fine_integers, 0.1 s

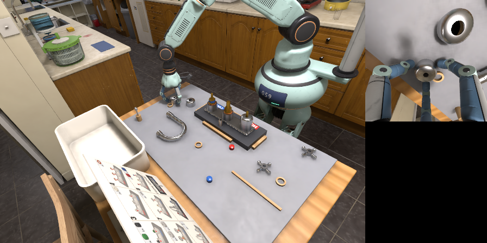R 456 -316 892, 1 0 -100, 92 40 1, 54, tips 0 -35 146, 30 17 147, -30 18 146. Base. Camera 896 406 1472, -41 -63 -66, -77 62 -12
45609,-31646,89226,17188,26250,72,5368,0,-3501,14625,3002,1706,14654,-3024,1759,14622,0,0,0

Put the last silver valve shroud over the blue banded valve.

45608,-31645,89236,17187,26250,71,4642,0,-3101,14625,2602,1506,14654,-2624,1559,14622,-5,-2,0
